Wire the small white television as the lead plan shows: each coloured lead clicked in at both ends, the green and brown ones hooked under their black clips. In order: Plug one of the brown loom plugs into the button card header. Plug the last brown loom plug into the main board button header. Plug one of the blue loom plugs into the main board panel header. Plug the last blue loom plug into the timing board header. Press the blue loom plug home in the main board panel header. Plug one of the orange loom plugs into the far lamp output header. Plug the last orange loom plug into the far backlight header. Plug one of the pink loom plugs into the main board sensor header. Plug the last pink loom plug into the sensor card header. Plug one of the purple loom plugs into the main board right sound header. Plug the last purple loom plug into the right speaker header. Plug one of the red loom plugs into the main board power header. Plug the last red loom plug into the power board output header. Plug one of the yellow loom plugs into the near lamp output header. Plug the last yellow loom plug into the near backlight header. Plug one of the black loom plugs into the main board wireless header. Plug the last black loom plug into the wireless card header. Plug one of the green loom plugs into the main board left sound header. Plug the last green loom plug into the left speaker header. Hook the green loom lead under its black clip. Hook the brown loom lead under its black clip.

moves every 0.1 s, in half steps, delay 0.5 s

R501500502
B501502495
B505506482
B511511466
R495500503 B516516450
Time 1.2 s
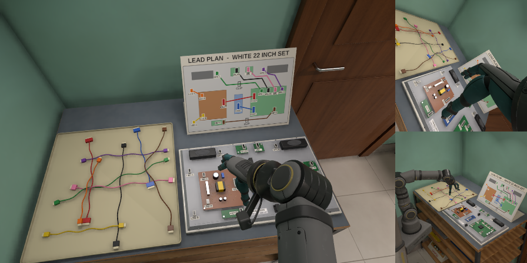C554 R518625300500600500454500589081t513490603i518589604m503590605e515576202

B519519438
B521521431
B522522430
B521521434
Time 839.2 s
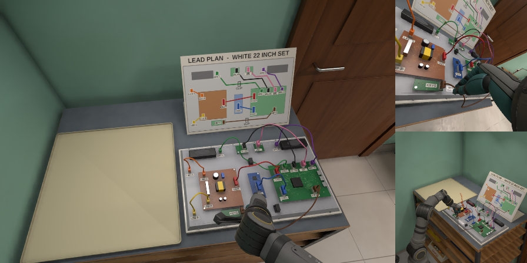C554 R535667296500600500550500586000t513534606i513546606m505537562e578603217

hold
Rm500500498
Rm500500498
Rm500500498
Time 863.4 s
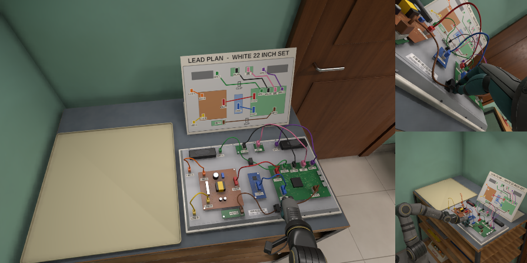C554 R564680304517592535507463593000t513535606i515546606m505538553e549610194

Rm500499502
hold
Rm500500502
hold
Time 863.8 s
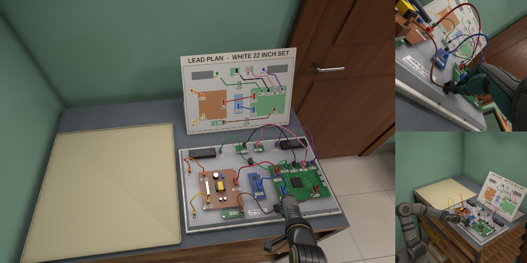C554 R564679305517592535507463593000t513535606i514546606m505538553e549610194

hold
Rm500500501
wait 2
R502494503
R502490503
R502490503
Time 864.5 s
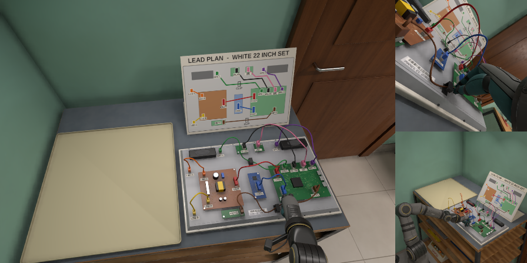C554 R564678305517592535507463593000t512535606i513547606m505537556e549610194

hold
hold
R501498502
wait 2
Rt501508498i502490497m500500501
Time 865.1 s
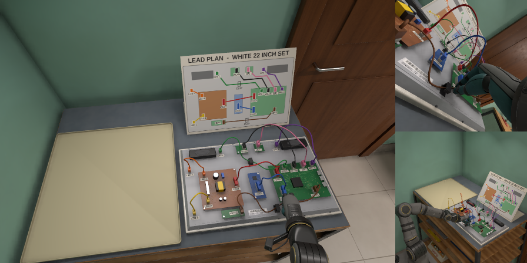C554 R564677305517592535507463593000t512535606i513547606m505537556e549610194

Rt501501499i501496498m500499503
Rt500494499i500502499m500500505
Rt500491499i499505499m500500505
Rt500491499i499506499
Rt500494499
Rt500498500i500502500
hold
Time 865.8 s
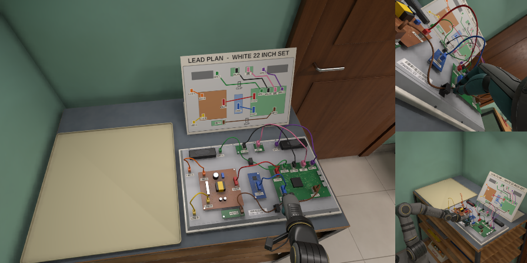C554 R564677305517592535507463593000t513534605i514547606m505536559e549610194

hold
hold
hold
hold
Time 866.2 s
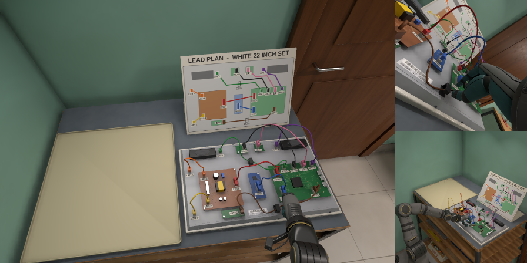C554 R564677305517592535507463593006t513526605i513553605m505537562e549610194

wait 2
R498486497
R495474491
R487460482497496502500
R478452476493490507500
R466446467486480511500e546476460
R458446462482474516500e560472463
R468462470484478512500e546478476
Re529488489
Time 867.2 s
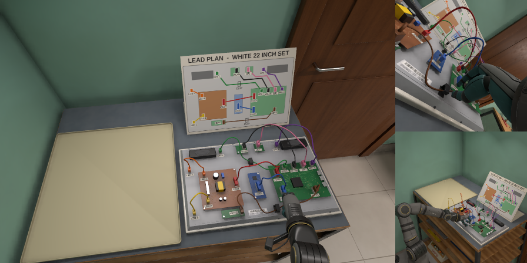C554 R563675305517592535507463593006t513526605i513553605m505537562e549611191

R495492496
hold
hold
R501500502
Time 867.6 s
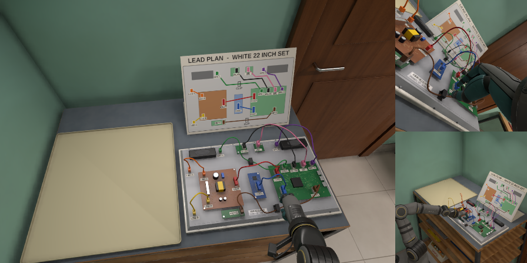C554 R557666299507595530499470595006t513526605i513553605m505537562e556607184

hold
hold
hold
hold
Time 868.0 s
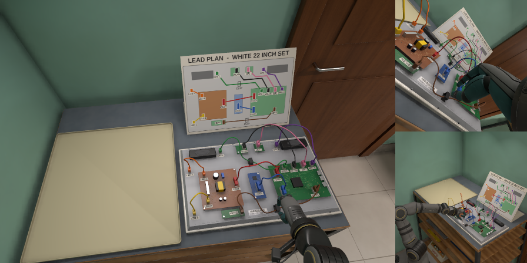C554 R555664297504596527496473596006t513526605i513553605m505537562e558606184

Rt504502500i499504501m500500501
Rt523512497i499520501m499501515
Rt538526487i502545493m498522538
Rt538540473i506557481m497566537
Rt519546464i508545478m499584513
Rt498540467i507524484m500572486
Rt493523480i505509492m501536480
Rt495507494i502500501m501511490
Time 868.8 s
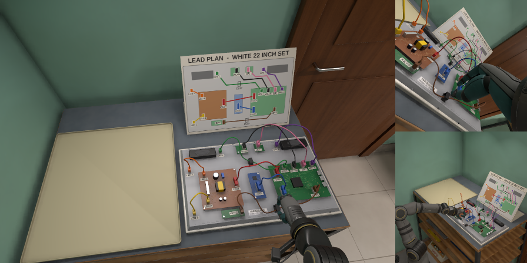C554 R555664298504596527496473596006t519529605i512558606m505536566e558606184

Rt498494505i496481515m500483511
Rt494482511i492453523m500443517
Rt484471510i493434517m501417491
Rt474463502i498443506m502431466
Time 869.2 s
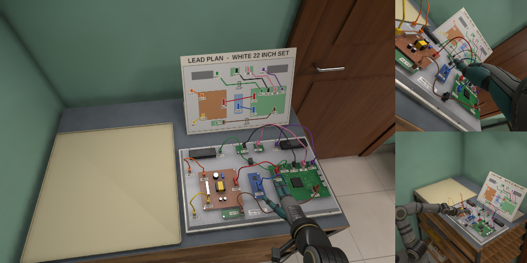C554 R555664298504596527496473596025t555581566i520616586m503623593e558606184

Rt474468495i500467498m503464459
Rt482478494
Rt492491497i500496499
Rt496498497i500497499
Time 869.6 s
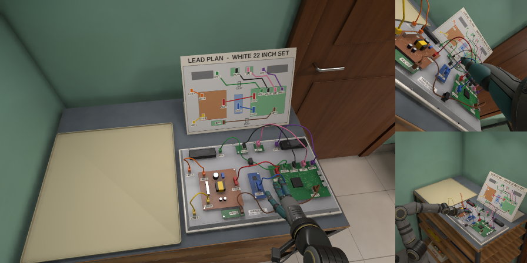C554 R555664298504596527496473596002t547575572i515589604m503591605e558606184

R478502499506498506500t498499498m500500499
R438508494516492514500i500498499
R400512491525488522500i500499500
R383516490530484526500
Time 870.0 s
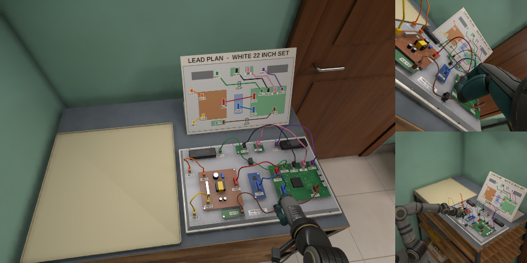C554 R555664298504596528496473596000t523540571i514544606m505537565e558606184

R399520492525486522500
R432524497
R462528502509496506500
R481530507
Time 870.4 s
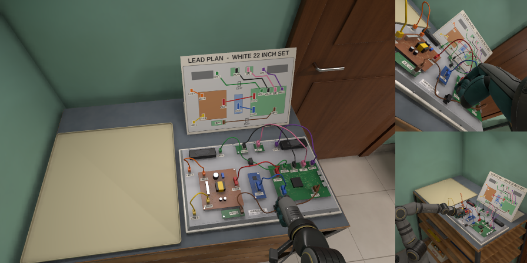C554 R552665297501595530495470595000t518538568i514541605m505537563e558606183

R488524507501500502500
R494514506
hold
R501502502
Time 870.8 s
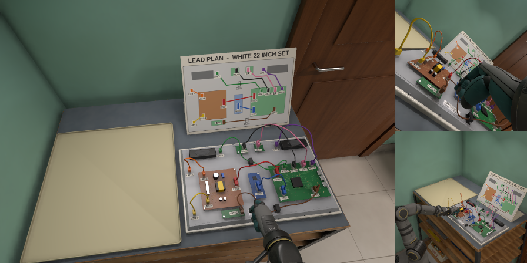C554 R535668297488589543493456589000t518537568i514540605m505537563e562604185

hold
hold
hold
hold
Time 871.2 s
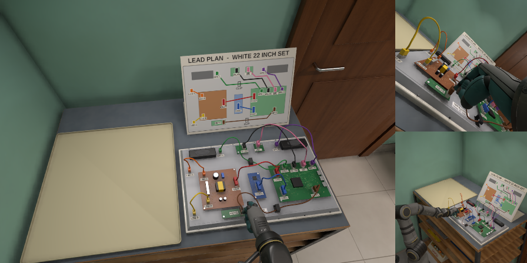C554 R532672297487588545493454589000t518537568i514540605m505537563e562604189

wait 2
R501498506
R501500506
R501502506
R502504503
R501506502
R501506502
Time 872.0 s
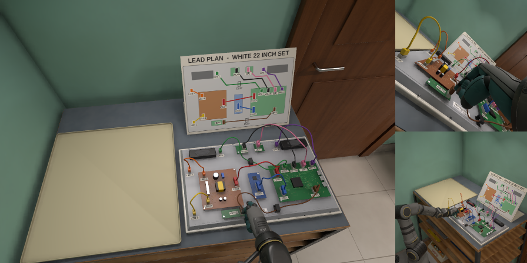C554 R532672298487589545493454589000t518537568i514540605m505537563e562604189

R501506502
hold
R503504501
R503506501
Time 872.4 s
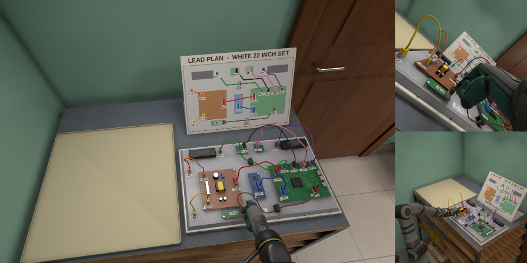C554 R532673298487588545493454589000t518537568i514540605m505537563e562604190

hold
R501504502
hold
hold
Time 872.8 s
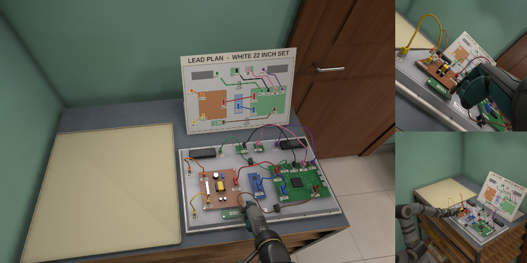C554 R532673298487588545493454589000t518537568i514540605m505537563e562603191

hold
hold
hold
R501506502
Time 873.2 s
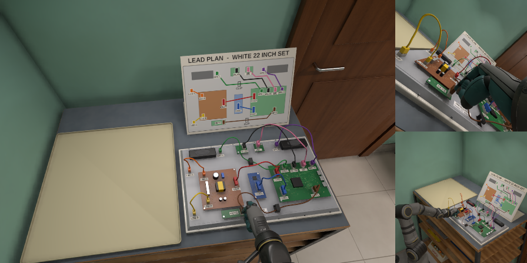C554 R532673298487588545493454589000t518537568i514540605m505537563e562603191

hold
R501508502
R501510502
R501512502
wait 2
R499512503
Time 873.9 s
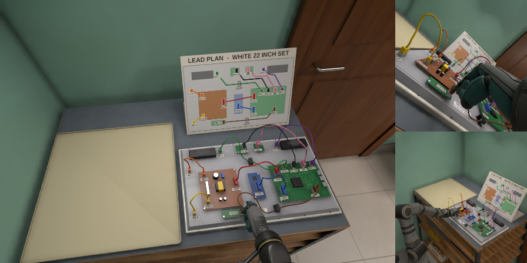C554 R532673298487588545493454588000t518537568i514540605m505537563e562603191

hold
R499500503500500500500
hold
hold
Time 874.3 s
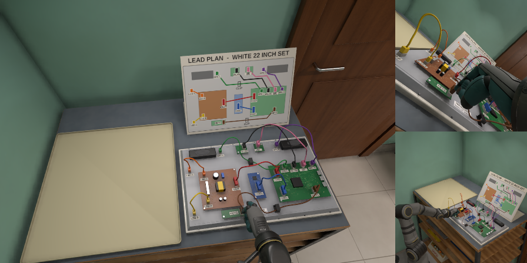C554 R532674298486588545493454588000t518537568i514540605m505537563e562603191

R501502502
hold
hold
Ri500501500
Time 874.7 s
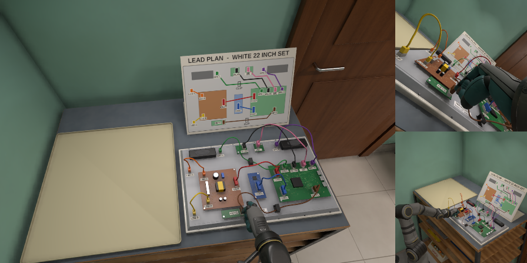C554 R532674298486588545493453588000t518537568i514540605m505537563e562603191

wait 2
Ri500499500e509496506
Re521490515
Ri500500501e539486525
Re551484534
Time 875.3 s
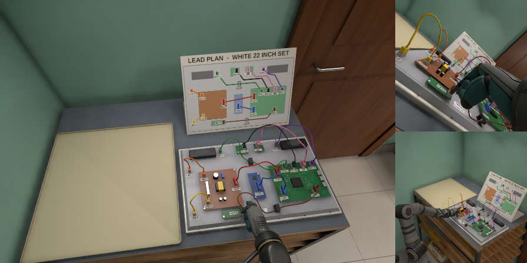C554 R532674298486588546493453588000t518537568i514540604m505537563e562603191

Re560484541
Re561486542
R500492500
R501478497e600494551
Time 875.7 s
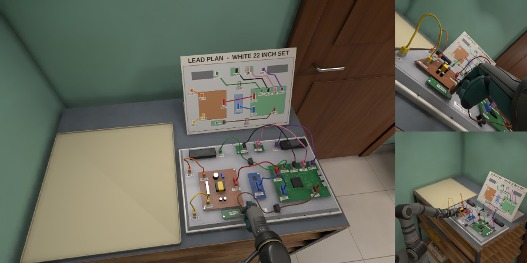C554 R532674298486588546493453588000t518537568i515540604m505537563e565602193

R502456487i499502501e644504566
R506432475i500501500e669518565
R509408464497500499500e658530546
R509390454494500499500
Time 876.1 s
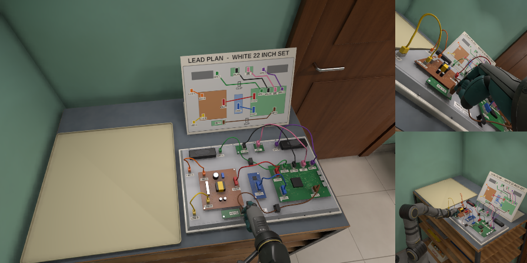C554 R532674298486588546493453588000t518537568i515539604m505537563e575600199

R508384453486500492500
R507388451473500486500
R506392452463500483500
R503396451458498481500
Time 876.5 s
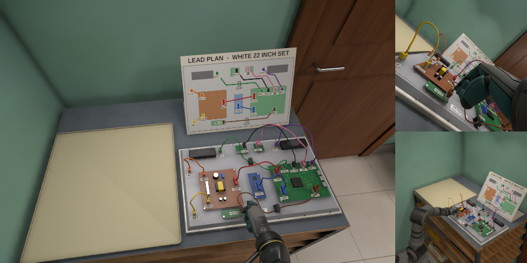C554 R531668297486588545493453588000t518537568i514540605m505537563e593600207

R501420460466498483500
R500454474479498489500
hold
R499494498
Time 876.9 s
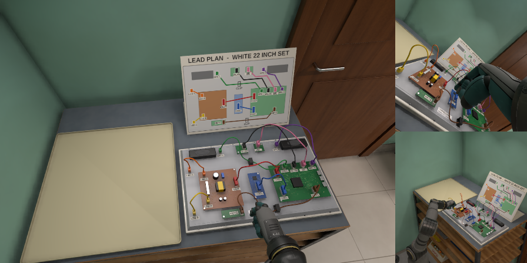C554 R533648288490592538492462592000t518537568i515540604m505537563e612606210

hold
hold
R501500502i500499500
Rt499500509i499508502m500500505
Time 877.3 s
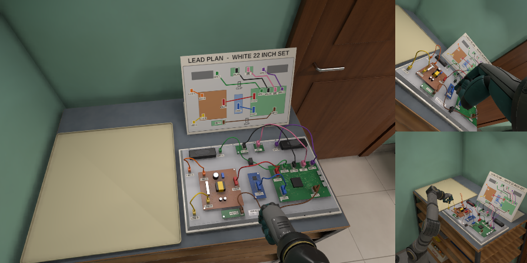C554 R534636281497598521489478597000t518537568i515540604m505537563e611606212

Rt498490528i499526504m499503521
Rt496467536i501538502m498524538
Rt496457527i501537499m499544536
Rt497462510i502525496m501545521
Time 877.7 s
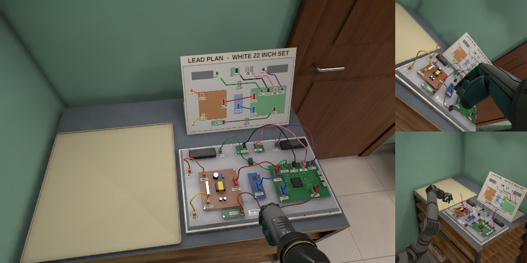C554 R533635281498598520489479597000t518537568i515540604m505537563e610606212

Rt499478499i502514497m499529506
Ri503508498m500517500
Rt500496499
hold
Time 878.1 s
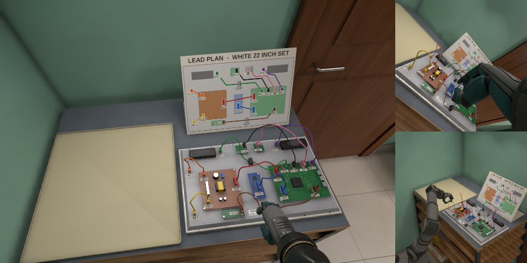C554 R534635281498598521489479597041t514512604i515575608m504555600e610606212

hold
hold
hold
hold
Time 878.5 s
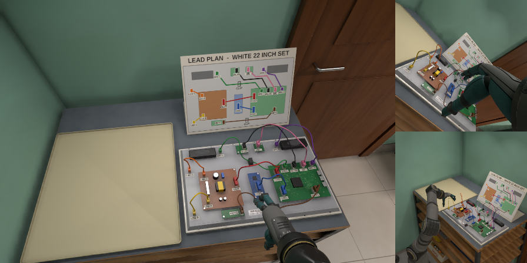C554 R534635281498598521489479597081t513490604i518589604m504588606e610606212

hold
hold
hold
hold
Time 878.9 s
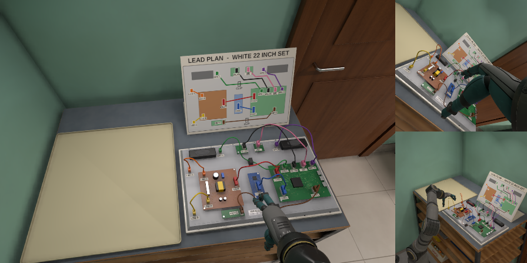C554 R534635281498598521489479597081t513490603i518589604m504590605e610606212

hold
hold
hold
hold
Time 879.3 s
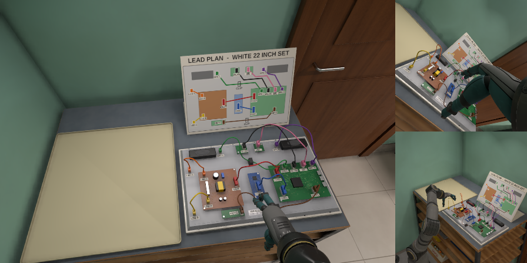C554 R534635281498598521489479597081t513490603i518589604m504590605e610606212

done
